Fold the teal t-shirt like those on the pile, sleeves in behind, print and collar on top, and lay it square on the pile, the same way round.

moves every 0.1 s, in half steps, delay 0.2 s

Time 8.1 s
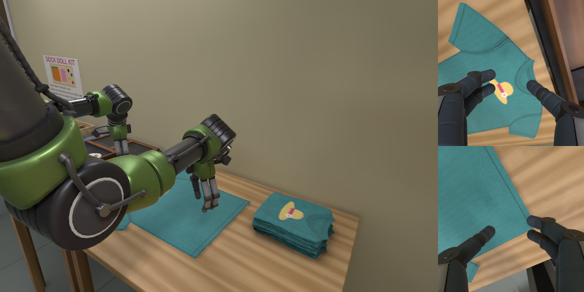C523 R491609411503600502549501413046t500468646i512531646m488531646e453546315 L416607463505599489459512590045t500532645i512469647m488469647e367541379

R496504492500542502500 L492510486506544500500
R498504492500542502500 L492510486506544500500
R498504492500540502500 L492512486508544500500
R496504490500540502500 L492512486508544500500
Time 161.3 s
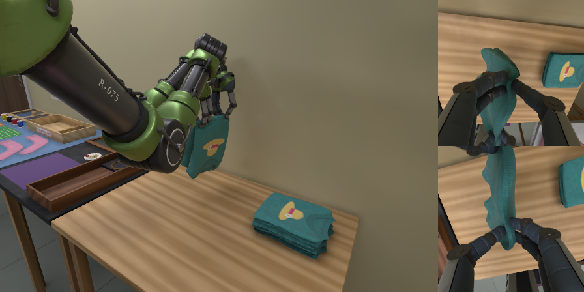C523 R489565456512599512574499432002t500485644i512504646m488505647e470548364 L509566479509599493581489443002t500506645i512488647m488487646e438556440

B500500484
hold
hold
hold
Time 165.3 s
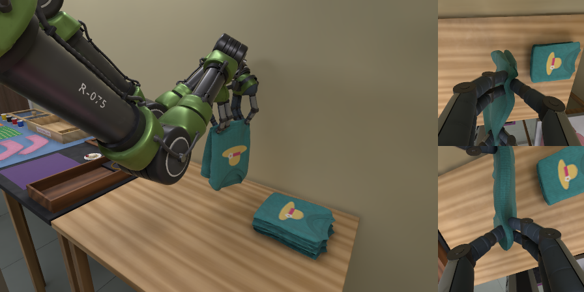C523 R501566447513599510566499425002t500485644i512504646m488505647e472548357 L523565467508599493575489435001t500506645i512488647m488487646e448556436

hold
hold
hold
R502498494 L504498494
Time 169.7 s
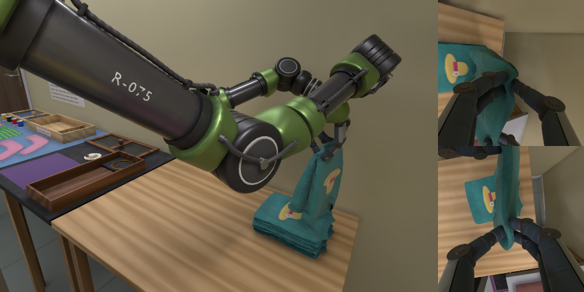C523 R568566403513598511579496439002t500485644i512504646m488505647e506538339 L586565427542588477577452458001t500506645i512488647m488487646e469546421

R546502467498500496500 L542504472498498494500
R544504471498500496500 L540508474
R542508472496500496500 L540510474498500496500
R540514472496500494500 L538516474498500496500
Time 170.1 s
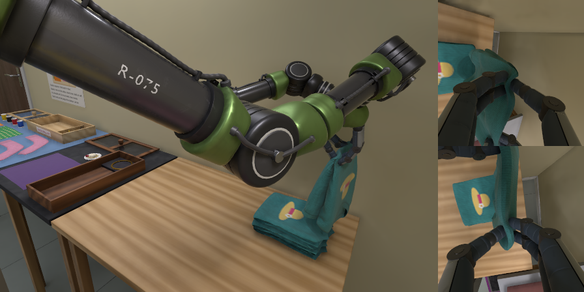C523 R576566398515598511580494440002t500485644i512504646m488505647e511534338 L594566422545586476576449459001t500506645i512488647m488487646e473542419

R538520474496500494500 L536520476
R532524478496502494500 L526526482
R524526482496502494500 L518526488
R512526490 L508526492
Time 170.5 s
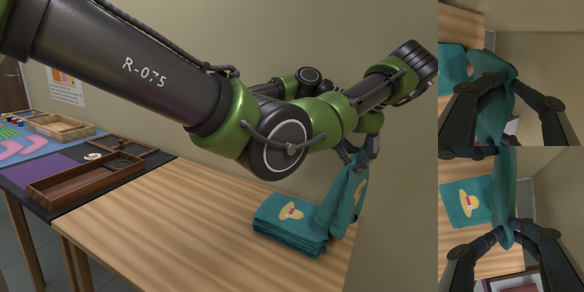C523 R583568393517598509580491440002t500485644i512504646m488505647e514531336 L601569418546585475575448460001t500506645i512488647m488487646e477537418

R504528494496500494500 L502526496
R498528498 L498526498
R496528500496500494500 L496526498
R496526500 L496524498
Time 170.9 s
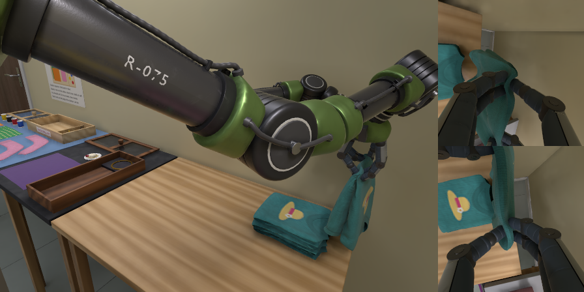C523 R587573391520598506579488440002t500485644i512504646m488505647e514531336 L603573417547585475575447460001t500506645i512488647m488488646e479534417

R496526500498502494500 L496522498
R496524498498502496500 L496522500
R496520498498502496500 L496518500
R498512498 L496512500
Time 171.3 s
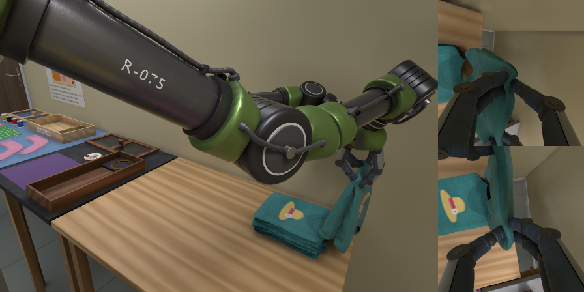C523 R587578391522597505578485440002t500485644i512504646m488505647e513532336 L604578417547585475575447460001t500506645i512488647m488487646e480534417

hold
hold
hold
hold
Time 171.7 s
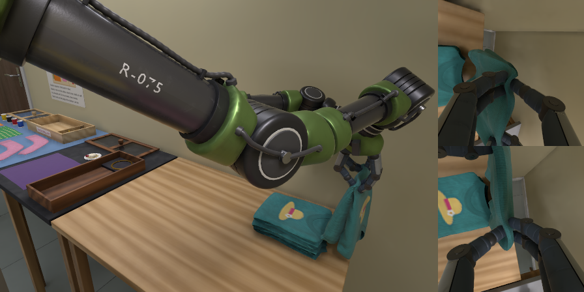C523 R587581391524597504578483439002t500485644i512504646m488505647e512534336 L604581417547585475575447460001t500506645i512488647m488487646e480533417

hold
L494496498
R494498500 L492496498
L492496498
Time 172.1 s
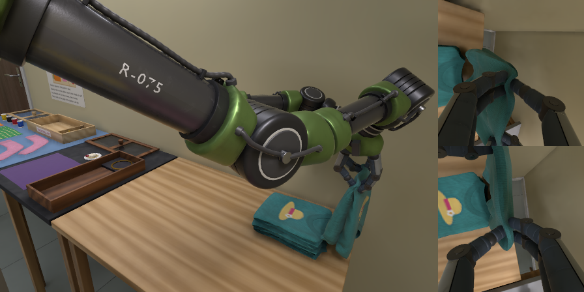C523 R587581391524597504578483439002t500485644i512504646m488505647e512534336 L604581417547585475575447460001t500506645i512488647m488487646e480533417

hold
hold
hold
hold
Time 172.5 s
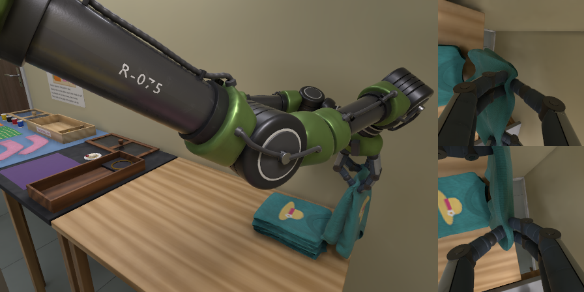C523 R587581391524597504577483439002t500485644i512504646m488505647e512534336 L603581417547585475575447460001t500506645i512488647m488487646e479534417

hold
hold
R496496498
hold
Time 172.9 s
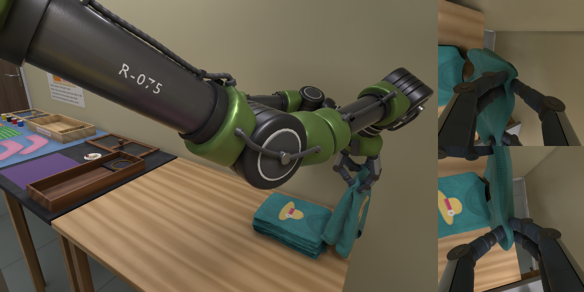C523 R587581391524597504578483439002t500485644i512504646m488505647e512534336 L603581417547585475575447460001t500506645i512488647m488487646e479534417

hold
hold
hold
R498502498 L496498498
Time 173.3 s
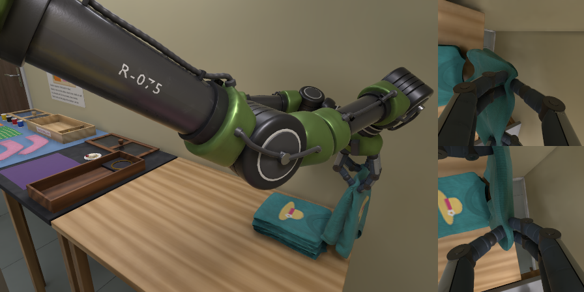C523 R587581391524597504578483439002t500485644i512504646m488505647e512534336 L603581417547585475575447460001t500506645i512488647m488487646e479534417

R498504498 L494502498
R496508498 L494506500
R496508500500498498500 L494510500
R494512500 L494510500
R494512500498500498500 L494512500
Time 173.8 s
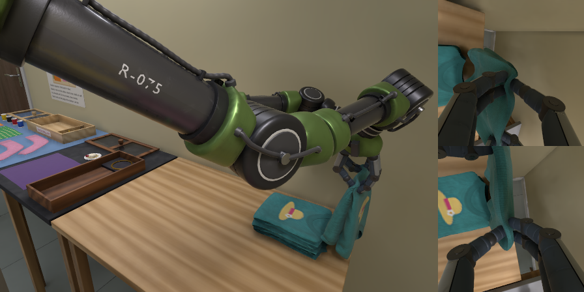C523 R587581391524597504578483439002t500485644i512504646m488505647e512534336 L603581417547585475575447460001t500506645i512488647m488487646e479534417

R494514500498500498500 L492512500
R494512502 L492510502
R492510502 L490508502
R490506504498500498500 L486506504498500498500
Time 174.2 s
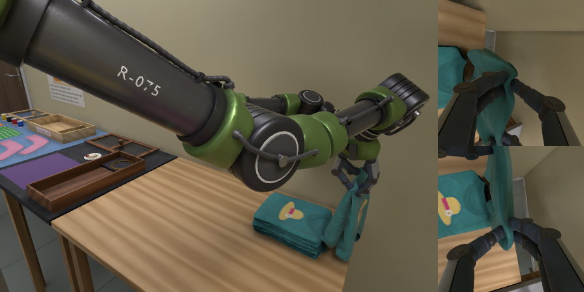C523 R586584391525597503578482440002t500485644i512504646m488505647e511535336 L603584417547585475575447460001t500506645i512488647m488487646e480534417

R484504506498500496500 L482506506
R480504508 L476504508
R474504512498500496500 L474502512
R470502514 L470500514
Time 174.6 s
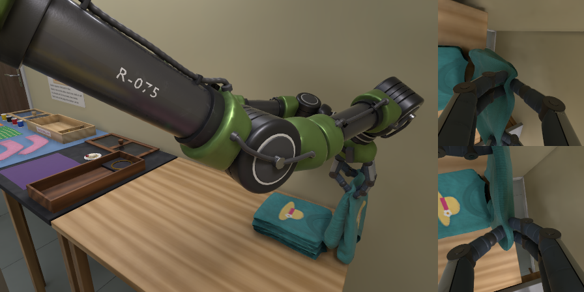C523 R586585392526597502578481440002t500485644i512504646m488505647e510536336 L602586418547585475575447460001t500506645i512488647m488488646e478535418

R466502516498502496500 L466500516
R464500518 L462500518
R460502520 L460502520500502498500
R460502520498500496500 L460502520
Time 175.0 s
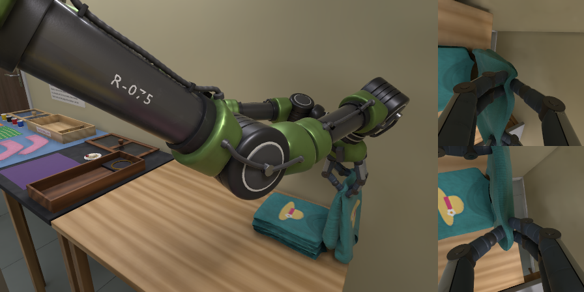C523 R582586394528596501577479440002t500485644i512504646m488505647e507539337 L598586420547584475575446460001t500506645i512488647m488488646e474540418

R460502520 L460502520
R460504520496500496500 L462502520
R462502520 L462502520
R462506518498502496500 L464504520
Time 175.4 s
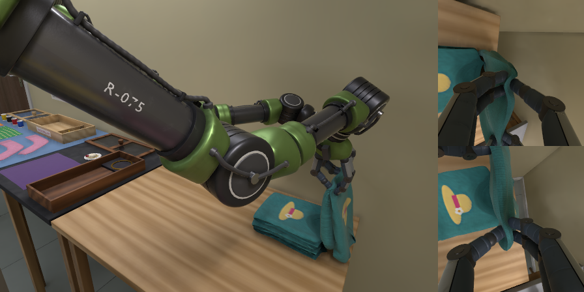C523 R576587398529596500576477440002t500485644i512504646m488505647e502543338 L592587423548584474574446460001t500506645i512488647m488488646e469546419

R466508518498502496500 L464506518498500498500
R466508516498502496500 L466508516
R466512518496500496500 L466512516
R466514516496500496500 L468514516
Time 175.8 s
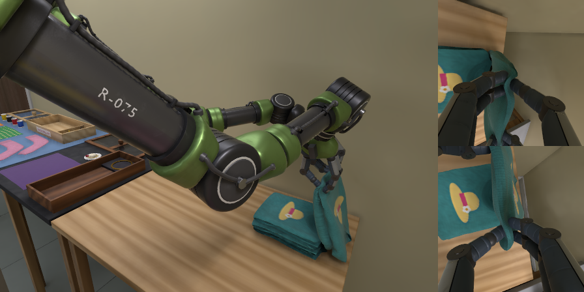C523 R570588401531595498575474440002t500485644i512504646m488505647e498546339 L586588427548584474574445460001t500506645i512488647m488488646e464551420

R466516516496500494500 L466518516
R466518516496502494500 L468518516500500498500
R466522516496502494500 L466522516
R466522518496502494500 L466522518
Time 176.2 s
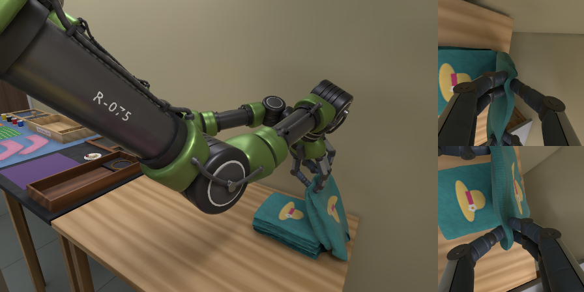C523 R565590404533594496575471440002t500485644i512504647m488505647e495548340 L581590430549583474573445460001t500506645i512488647m488488646e460554421

R466522518496500494500 L466522518
R464524516496500494500 L466524516498500498500
R466526516496500494500 L468524516
R466524516498502494500 L468526516
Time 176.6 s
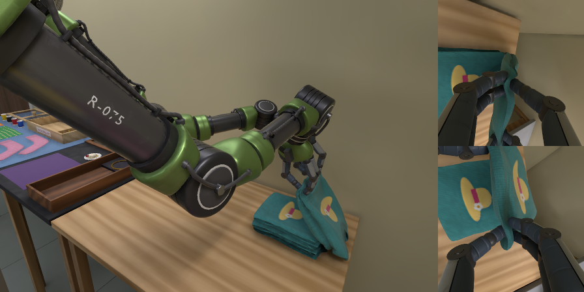C523 R560594407536593494573467440002t500486644i512504647m488505648e490551341 L576594433549583474573444460001t500506645i512488647m488488646e455557421

R468524516496502494500 L468524516500500498500
R468524516496502494500 L470524516500500498500
R468524516496500494500 L468524516
R468524514496500494500 L470522516498500498500
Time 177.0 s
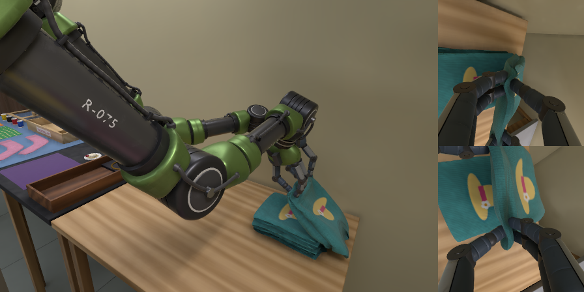C523 R555598410539592491571464440002t500486644i512504647m488505648e486553342 L571598436550582473572443461001t500506645i512488647m488488646e452560421

R470524514496502494500 L470522514498500496500
R470524514496502494500 L470524514
R470524514496502492500 L470524514498500496500
R470524514 L472524516
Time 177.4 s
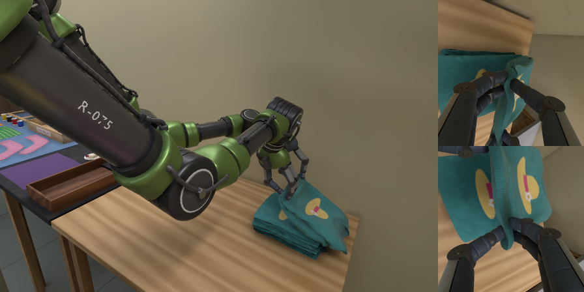C523 R550602413542590489570460441002t500486644i512504647m488505648e483554343 L567602439551582472572442461001t500506645i512488647m488488646e448562422

R470524514496502494500 L472524514498500496500
R470524514496500494500 L472524514498500496500
R472524514496500492500 L472524514498500496500
R474522512496500492500 L474522512498500496500
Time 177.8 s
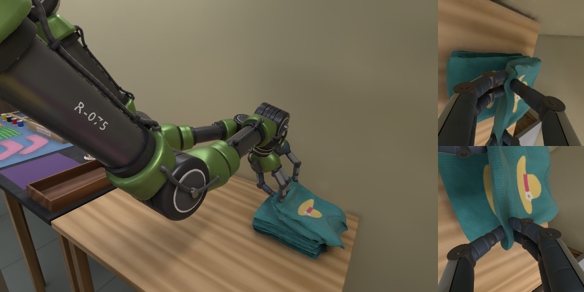C523 R546606416545588486568456441002t500486643i512504647m488505648e480555344 L562606441552580472571440462001t500506645i512488647m488488646e445563422

R476522512496502494500 L476522510498500496500
R478518510496502494500 L478520510498500496500
R480518510 L482518508498500496500
R482516508498500496500 L484516508
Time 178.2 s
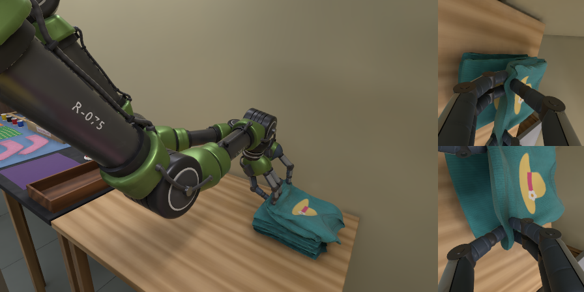C523 R542610418548586484566452442002t500486643i512504647m488505648e477555345 L558610444554579470569438463001t500506645i512488647m488488646e442565423

R484514506498500496500 L484514508500500496500
R486512506 L486512506
R488510504498500496500 L486510504
R490508504 L490508502498500498500
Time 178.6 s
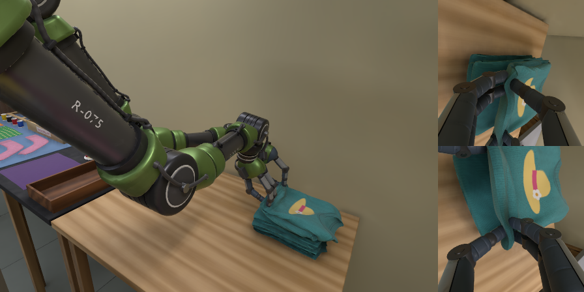C523 R539613420550585482564450443002t500486643i512504647m488506648e476555347 L556614446556577470568437463001t500506645i512488647m488488646e440565423

hold
L496502500
hold
hold
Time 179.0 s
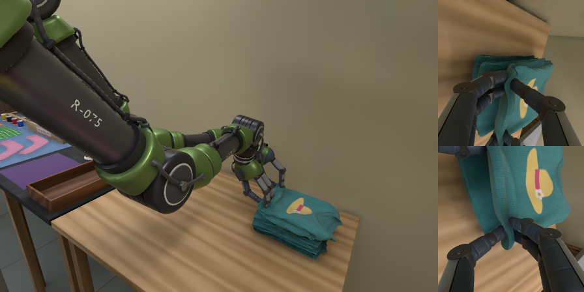C523 R538615421552584481564448443002t500486643i512504647m488506648e475555348 L554615446557576469567436464001t500506645i512488647m488488646e440565423

hold
hold
R498498496
L502498498
R500500496
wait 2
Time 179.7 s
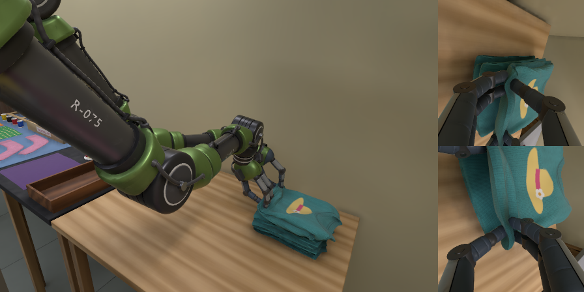C523 R537615421552584481564448443002t500486643i512504647m488506648e475555347 L554616447557576469567435464001t500506645i512488647m488488646e440565423

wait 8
R496498498500502498500 L498498498
R494500500 L496500500500498498500
R492502502498502498500 L492502502
R492502504498500496500 L490502504498500496500
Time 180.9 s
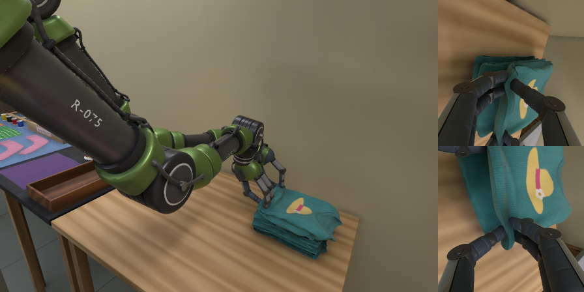C523 R538616421552583481563448443002t500486643i512504647m488506648e475555348 L554616447557576469567435464001t500506645i512488647m488488646e440565424

R490502506498500496500 L490502506498500496500
R490504506498502496500 L488504508498500494500
R488504506496502496500 L488506508
R488506506496502496500 L488506506498500496500
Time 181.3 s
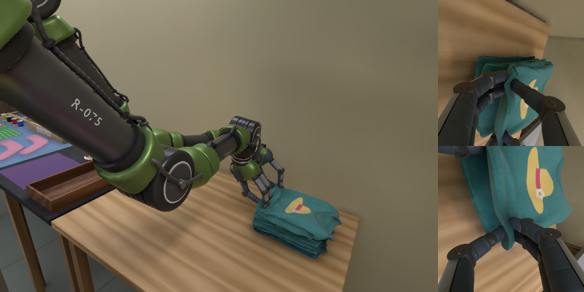C523 R537616422553582480562446443002t500486643i512504647m488506648e474555348 L553616447558575469566434465001t500506645i512488647m488488646e439565424

R488504506498502496500 L490504506498500496500
R490504506498502496500 L490504506498500496500
R492502504498502496500 L490502504
R494502504 L492502504498498496500
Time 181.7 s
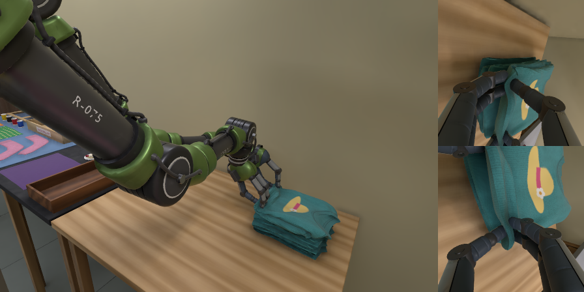C523 R535617423554581478560444443002t500486643i512504647m488506648e473554350 L552617449560573468565432465001t500506645i512488647m488488646e438566424

hold
hold
R498498498 L498498498500500500500
hold
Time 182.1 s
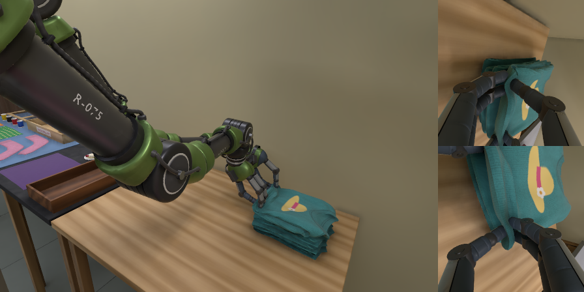C523 R534618424556580476559442444002t500486643i512504647m488506648e473553352 L550618450561572468564431466001t500506645i512488647m488488646e438566425

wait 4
Rt500519491i500484491m500481489 Lt500480488i500519491m500516493
Rt500508497i500497496m500495495 Lt500494495i500508496m500506497
Rt500495501i500512499m500511498 Lt500511500i500494499m500494500
Rt500490502i500517500m500516499 Lt500517501i500489500m500490501
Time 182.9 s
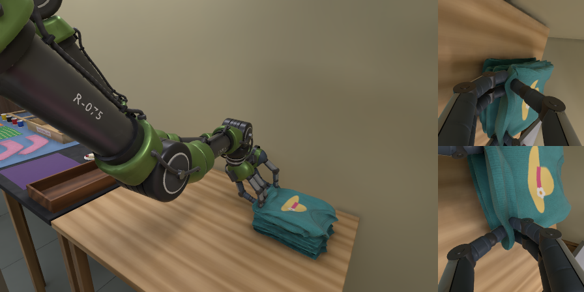C523 R534618425556580476559442444002t500486643i512505647m488506648e473553352 L550618450561572467564431466001t500506645i512488647m488488646e438566425

Rt500488503i500518501m500517500 Lt500518501i500487500m500488501
Ri500512501 Lt500512501i500491501m500492501
Rt500497501i500505500m500505500 Lt500504500i500497500m500497500
Ri500500499m500501500
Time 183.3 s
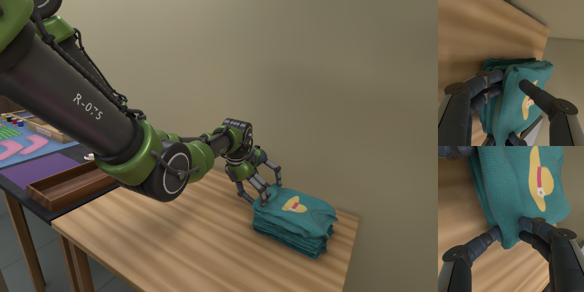C523 R534618425556580476559442444027t500477645i512521647m488521646e473553352 L550618450561572468564431467027t500522645i512479646m488479646e438566425

Ri500499500m500499500 Lt500499500
hold
Rm500499500
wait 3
R494498498 L496496500
R490498502 L492496502
R484498504 L486496504
R482498508 L480498506
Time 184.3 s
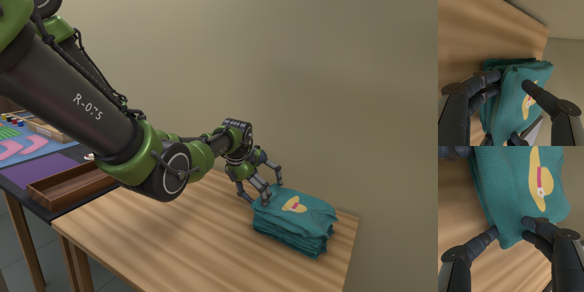C523 R534618425556580476559442444030t500476646i512523647m488523647e473553352 L550618450561572468564431467030t500524645i512477646m488477646e438566425

R478496510 L478496510
R474496512500498500500 L474494512
R472496512 L472494514502502500500
R470496512 L470494514
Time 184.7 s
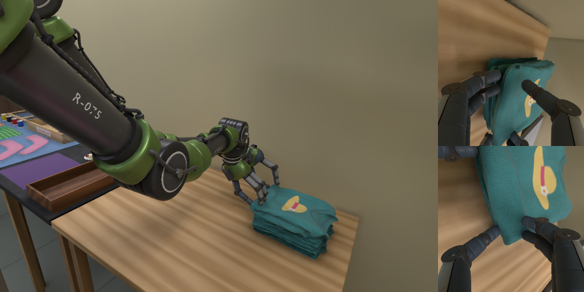C523 R531618426556580476559442444030t500476646i512523647m488523647e472553352 L547618452561572467564430466030t500524645i512477646m488477646e436567425

R472494512 L470492512
R472492512 L472490514
R472488512502500502500 L472486512500500502500
R474484510504498504500 L474484512502500504500
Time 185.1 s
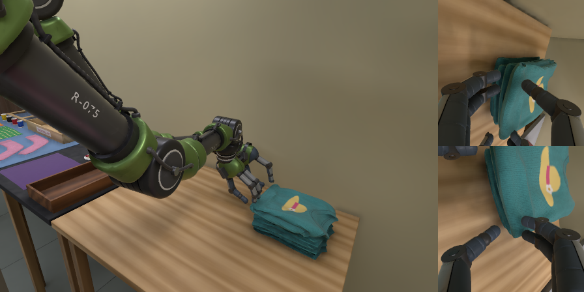C523 R527617429556580477559442444030t500476646i512523647m488523647e470553353 L543617454561572468563431465030t500524645i512477646m488477646e433567425

R476482508506498506500 L476482510
R478480506506498508500 L478478510504500506500
R480478506506498508500 L480478508504500506500
R484478504506498508500 L484478506504500506500
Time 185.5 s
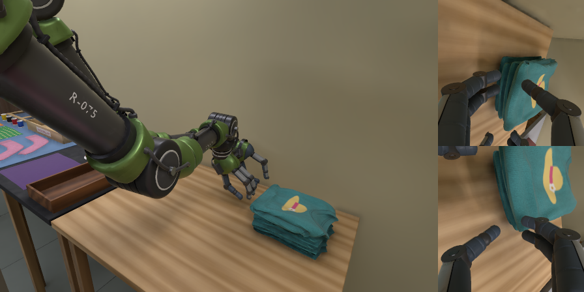C523 R523615431554581479561444443030t500476646i512523647m488523647e468553354 L539615457560573468565432465030t500524645i512477646m488477646e431569424

R486480502506498508500 L486482506502500506500
R490484500 L490484504502500504500
R494488500502500504500
hold
